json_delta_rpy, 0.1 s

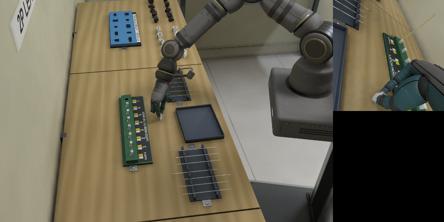R 544 99 828, 0 0 -100, 38 92 0, 0, tips 13 30 104, 14 46 106, 6 37 58. Base. Camera 364 1084 1647, 12 -77 -63, -99 -16 0

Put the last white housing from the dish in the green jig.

{"arm": {"position": {"x": 0.0, "y": 0.4, "z": 7.8}, "thumb": {"thumb_x": -0.7, "thumb_y": 1.8, "thumb_z": 0.6}, "index": {"index_x": 0.1, "index_y": -1.2, "index_z": -0.2}}}
